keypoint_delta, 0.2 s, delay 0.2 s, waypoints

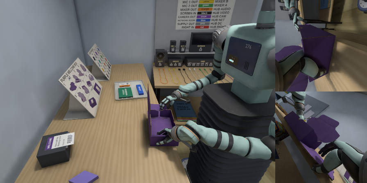R 161 576 810, -55 74 -38, -61 -67 -43, 37, tips 13 14 105, 17 64 105, 3 64 105. L 87 570 523, -70 71 -9, 4 -9 -100, 3, tips 9 -31 103, 16 -46 104, 2 -47 103. Base. Camera 590, -1 48 88, 100 2 0

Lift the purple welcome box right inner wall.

R499481500499497496504503501t499502500m500500500 L501507500497499504497498495t508470484i500517491m501508496 B501499501
